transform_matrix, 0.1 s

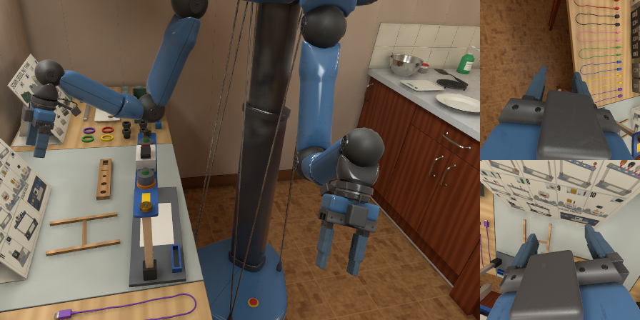R 522 -445 235, 37 -6 -93, -38 -92 -10, 94. L 539 465 314, 57 14 -81, 47 -87 18, 51. Base. Camera 1064 508 813, -76 -39 -52, -49 87 8
right matrix: 0.849 -0.381 0.367 0.522 -0.389 -0.920 -0.056 -0.445 0.358 -0.095 -0.929 0.235; gripper: 0.094
left matrix: 0.681 0.465 0.565 0.539 0.479 -0.867 0.137 0.465 0.554 0.177 -0.814 0.314; gripper: 0.051
base: 0.000 0.000 0.000

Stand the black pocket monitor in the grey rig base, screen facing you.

right matrix: 0.849 -0.381 0.366 0.523 -0.388 -0.920 -0.056 -0.444 0.358 -0.094 -0.929 0.235
left matrix: 0.682 0.466 0.564 0.540 0.479 -0.867 0.136 0.465 0.553 0.177 -0.814 0.313
